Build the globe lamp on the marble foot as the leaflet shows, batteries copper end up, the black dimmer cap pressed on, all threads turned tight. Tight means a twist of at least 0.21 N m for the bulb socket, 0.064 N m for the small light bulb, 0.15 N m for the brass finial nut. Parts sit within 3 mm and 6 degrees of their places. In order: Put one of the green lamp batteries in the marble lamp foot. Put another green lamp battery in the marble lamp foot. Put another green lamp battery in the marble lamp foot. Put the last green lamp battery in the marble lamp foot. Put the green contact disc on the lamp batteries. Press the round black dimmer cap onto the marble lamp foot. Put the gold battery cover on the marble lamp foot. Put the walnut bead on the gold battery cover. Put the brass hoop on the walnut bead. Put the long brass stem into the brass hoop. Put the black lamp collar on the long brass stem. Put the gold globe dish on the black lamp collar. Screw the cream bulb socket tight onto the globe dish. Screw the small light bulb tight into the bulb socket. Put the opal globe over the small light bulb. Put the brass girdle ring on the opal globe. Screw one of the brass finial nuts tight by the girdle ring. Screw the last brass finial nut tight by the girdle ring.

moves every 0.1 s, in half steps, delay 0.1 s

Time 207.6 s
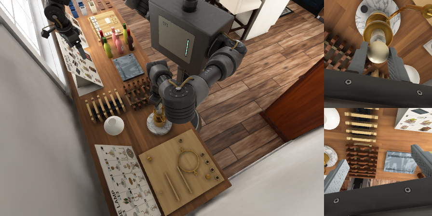C560 R394656421500600500428500569110e403577482 L497709372500600500445500416034e514614320

L500506500
L500500500
hold
hold
hold
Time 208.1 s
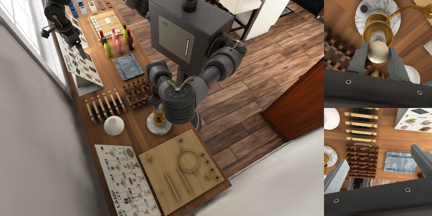C560 R394656421500600500428500569110e403577482 L497710372500600500446500416034e513615320

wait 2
L502500500500502500500
L502500500500522500500
L502500500500546500500
L502500500500576500500
L502500500500600500500
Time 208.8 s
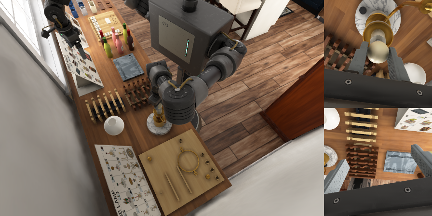C560 R393656422500600500428500569110e403577482 L497710372500600500434500425034e514615320

L502500500500612500500
L502500500500614500500e501498498
L502500500500616500500
L502500500500616500500
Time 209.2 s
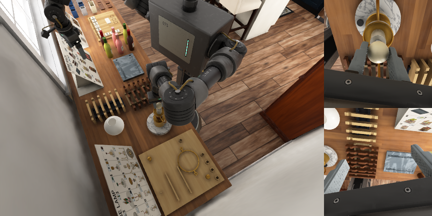C560 R394656421500600500428500569110e403577482 L497710372500600500401500487034e514616320

L502500500500614500500
L500500500500616500500e500498500
L500500500500616500500
L500500500500616500500e496476509
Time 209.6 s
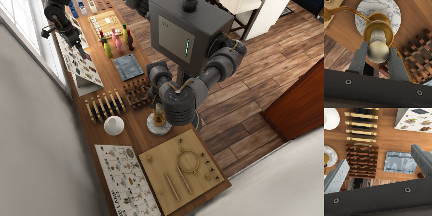C560 R394656421500600500428500569110e403577482 L497710372500600500422500562034e514616320

L500500500500616502500e498474509
L500500500500614502500
L500500500500616500500
L500500500500616500500e499500502
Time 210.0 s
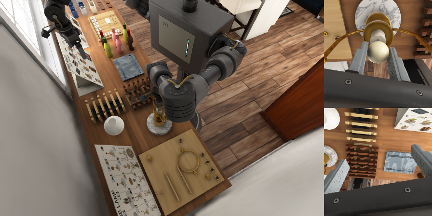C560 R394656422500600500428500569110e403577482 L497710372500600500490500599034e513613321

L500500500500616500500
L500500500500616502500
L500500500500614500500
L500500500500616500500e500500500
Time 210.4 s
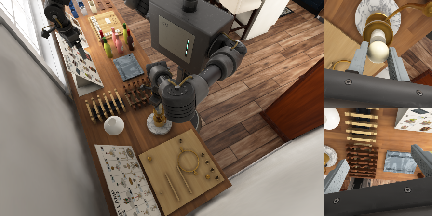C560 R394656421500600500428500569110e403577482 L497710372500600500564500577034e513613321

L500500500500616500500
L500500502500616500500
L500500502500614500500
L500500502500614500500e500500498
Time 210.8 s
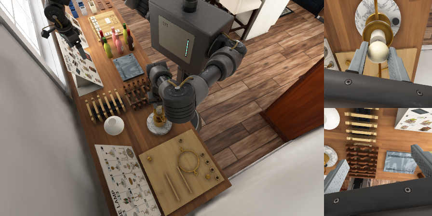C560 R394656421500600500428500569110e403577482 L497710372500600500600500508034e513614321

L500500502500616500500
L500500502500614500500
L502500501500594500500e501500498
L502500501502570500500
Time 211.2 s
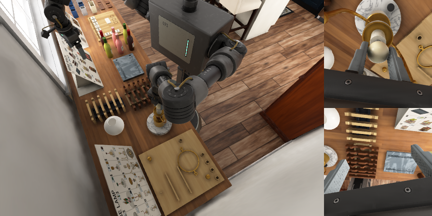C560 R394656421500600500428500569110e403577482 L497710372500600500577500436034e513614321

L502500501502538500500
L502500501500514500500
hold
hold
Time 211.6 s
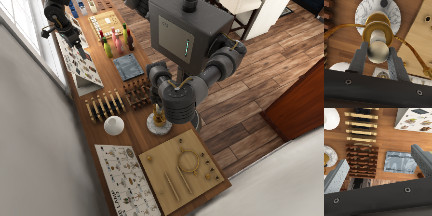C560 R393656421500600500428500569110e403577482 L497710372500600500552500415034e513614321

L502500500502500500510
L502500500502500500507
L502500501500500500500
hold
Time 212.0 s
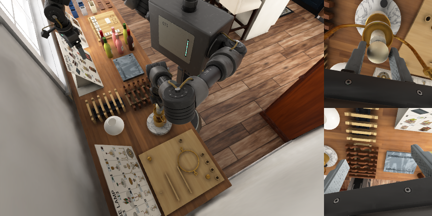C560 R394656422500600500428500569110e403577482 L497710372500600501551500414044e514614320

L500500500500496500500
L500500498500478500500
L500500500500454500500
L500500500500422500500e499494502
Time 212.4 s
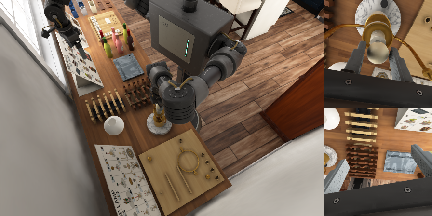C560 R394656422500600500428500569110e403577482 L497710372500600500556500417041e514614320

L500500500500398500500
L500500500500386500500
L500500500500384500500
L500500500500384500500e500496500
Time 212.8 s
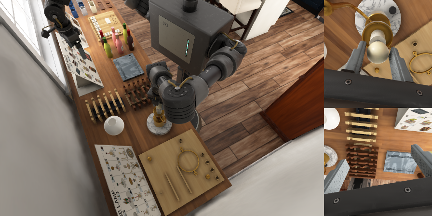C560 R394656421500600500428500569110e403577482 L497710372500600500594500466041e513614321

L500500500500384500500
L500498500500382500500
L500498500500382500500
L502500500500384500500e500494500
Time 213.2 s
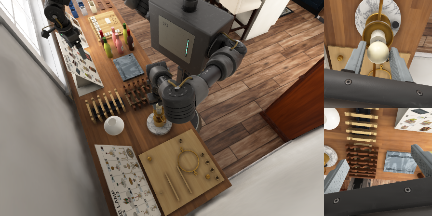C560 R394656421500600500428500569110e403577482 L497710372500600500590500544041e513614321

L502500501500384500500
L500500500500384500500
L500500500500384500500
L500500500500384500500e500496500
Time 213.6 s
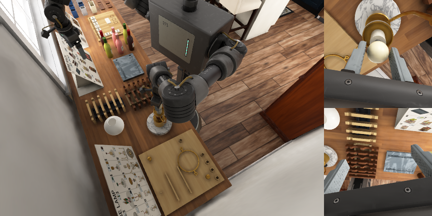C560 R394656421500600500428500569110e403576482 L497710372500600500530500595041e513613321

L500500500500384500500
L500498500500384500500
L500500500500382500500
L500500500500384500500e499498502
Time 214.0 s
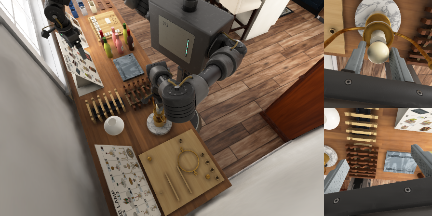C560 R394656421500600500428500569110e403576482 L497710372500600500452500588041e513613321

L500500500500382498500
L500498500502382500500
L500500502502384500500e502494500
L502500500500382500500
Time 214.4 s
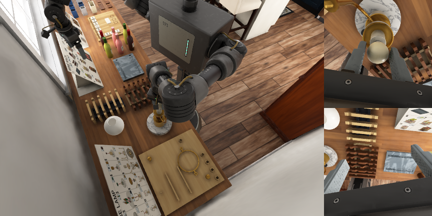C560 R394656421500600500428500569110e403577482 L497710372500600500404500527041e513613321

L502500500500382498500
L500500500500384498500
L500500500500384500500
L500500500500382500500e499496502
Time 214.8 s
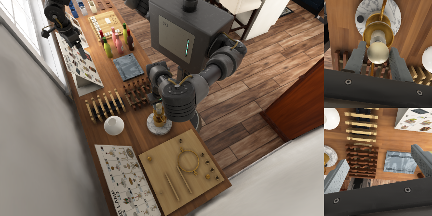C560 R394656422500600500428500569110e403577482 L497710372500600500414500449041e513612321

L502500501500386500500
L500500502500406500500
L500500500500430500500
L500498500502462500500
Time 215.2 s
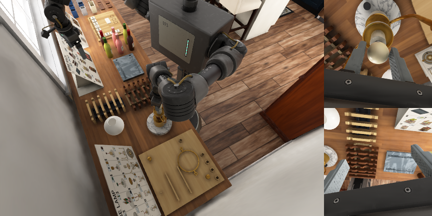C560 R394656421500600500428500569110e403576482 L497710372500600500472500404041e513612322

L500500500502484500500
hold
L502500500500500500490
hold
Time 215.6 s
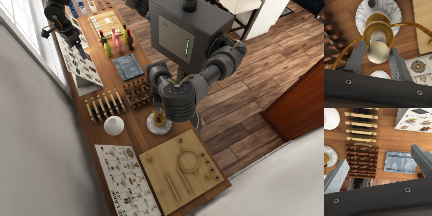C560 R394656421500600500428500569110e403576482 L497710372500600501489501401041e513612321

hold
hold
L500500500500504500500
L500500500500524500496
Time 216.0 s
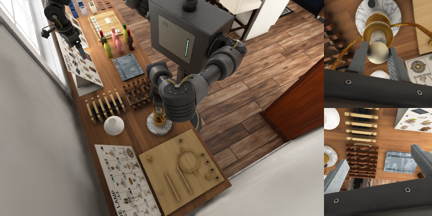C560 R394656421500600500428500569110e403576482 L497710372500600501489501401035e513612321

L500500500500548500500
L500500500500578500500e499496502
L500500500500600500500
L500500500500612500500
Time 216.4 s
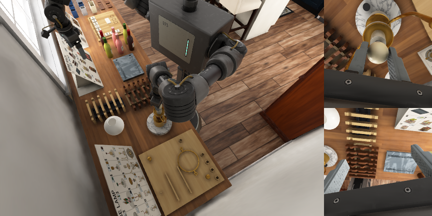C560 R394656421500600500428500569110e403576482 L497710372500600501452501412034e513612321

L500500500500616502500
L500500500500618502500e500498502
L500500500500616502500
L500500500499618502500
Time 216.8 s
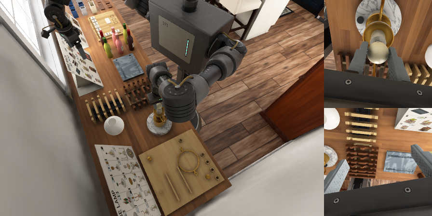C560 R394656421500600500428500569110e403577482 L497710372500600501404501473034e514612321

L500500502499618502500
L500500502500618502500
L500500502500618502500e500500500
L500500502500616502500
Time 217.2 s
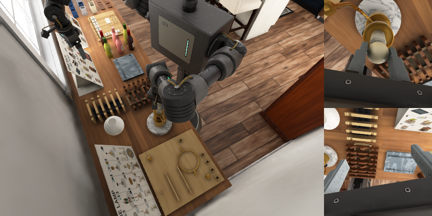C560 R393656421500600500428500569110e403577482 L497710372500600500414500551034e513613321

L502500501500618502500
L502500501500618500500
L502500500500616500500e501500498
L502500500500616500500
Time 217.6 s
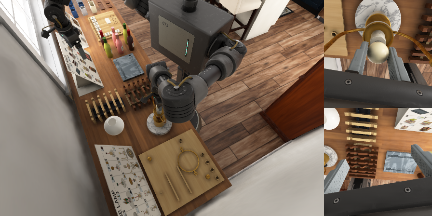C560 R393656421500600500428500569110e403577482 L497710372500600500477500597034e513613321

L502500500500618500500
L502500500500618500500e501500498
L502500500500616500500
L502500500500616500500
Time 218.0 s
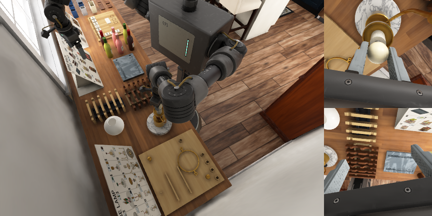C560 R393656422500600500428500569110e403576482 L497710372500600500554500584034e513614321

L502500500500616500500
L502500500500618500500e501498498
L502500500500618500500
L502500500500618500500
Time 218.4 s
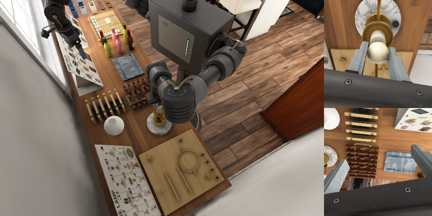C560 R394656422500600500428500569110e403576482 L497711372500600500598500519034e513614321

L502500500500616500500
L500500500500618500500e500498500
L500500500500612500500
L500500500500594500500
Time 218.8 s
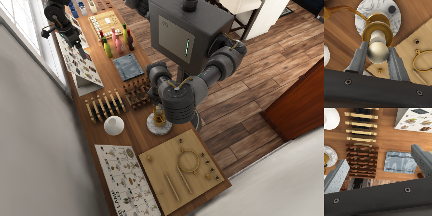C560 R394656421500600500428500569110e403576482 L497711372500600500582500442034e513614321

L500500500500570500500
L500500500500540500500
hold
hold
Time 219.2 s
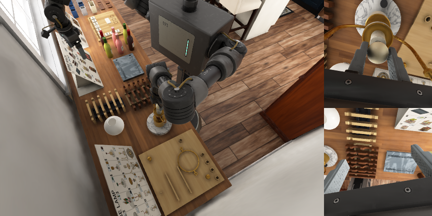C560 R394656421500600500428500569110e403577482 L497711372500600500551500414034e513615321

hold
L500500500500500500510
L500500500500500500507
hold
hold
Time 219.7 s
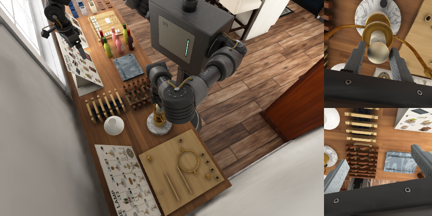C560 R394656421500600500428500569110e403577482 L497711372500600500551500414042e513615321

L500500500500488500500
L500500500500466500500
L502500500500438500500e501496498
L502500500500410500500
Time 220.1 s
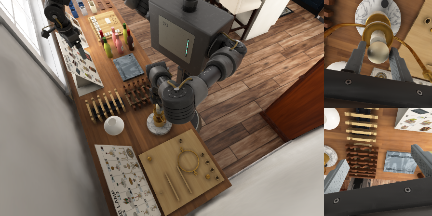C560 R394656421500600500428500569110e403577482 L497711372500600500559500419041e513615321

L500498500500390500500
L500500500500384500500e500494502
L500500500500384500500
L500500500500384500500
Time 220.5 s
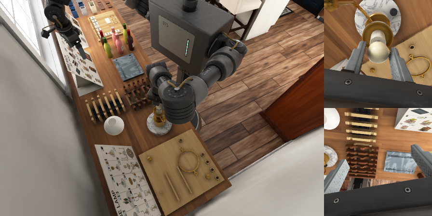C560 R394656421500600500428500569110e403577482 L497711372500600500597500476041e513614321

L500498500500384500500
L500500500500382500500
L500500500500382500500e499496502
L500500500500382500500
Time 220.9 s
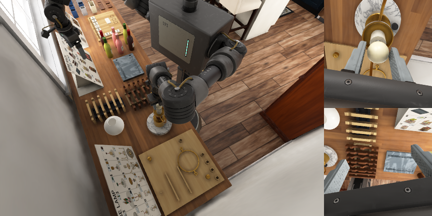C560 R394656421500600500428500569110e403577482 L497711372500600500585500552041e513614321

L500498500500384500500
L502500500500384500500
L502500500500382500500e500496500
L500500500500382500500
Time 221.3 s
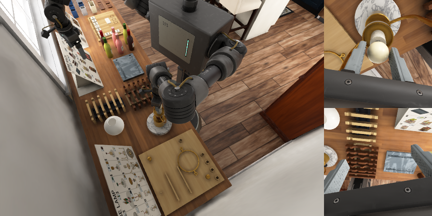C560 R394656422500600500428500569110e403577482 L497711372500600500521500598041e514614320

L500500500500382500500
L500500502500382498500
L500500500500382498500e499494502
L500500500500382500500
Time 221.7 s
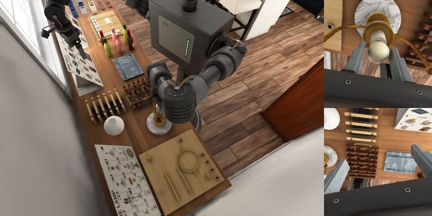C560 R394656421500600500428500569110e403576482 L497711372500600500444500583041e513614321

L500500500500384500500
L502498501500384500500
L500500500500382500500e497496505
L500500500500382500500
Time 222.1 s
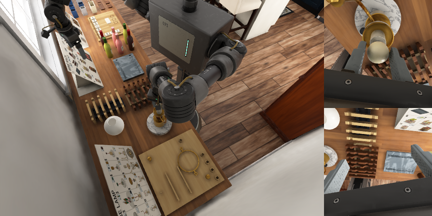C560 R394656422500600500428500569110e403577482 L497711372500600500401500516041e513613321

L500500500500382500500
L500500500502382500500
L500500500502382500500e500496502
L502500500500384498500
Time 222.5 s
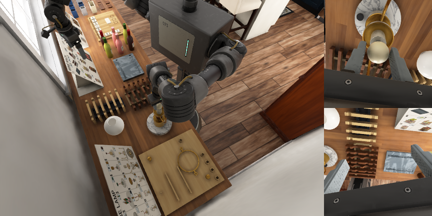C560 R394656422500600500428500569110e403577482 L497711372500600500420500440041e513613321

L502500500500396498500
L500500500500416500500
L500500500500444500500
hold
